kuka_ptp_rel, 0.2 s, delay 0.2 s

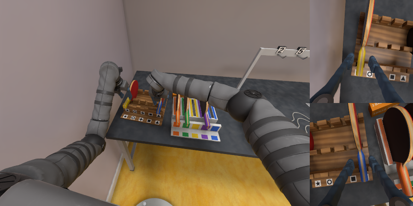R joints 84 -3 -95 67 -142 91 47, 633 111 901, 37 0 -93, 1 -100 0, 42. L joints 35 14 1 97 71 -144 -123, 629 335 916, 37 0 -93, -1 -100 0, 42. Camera 100 19 1430, 70 16 -70, 23 -97 0

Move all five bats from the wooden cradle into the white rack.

R: PTP_REL {A1 -0.28, A2 -0.09, A3 -0.08, A4 -0.48, A5 0.03, A6 -0.42, A7 -0.09}
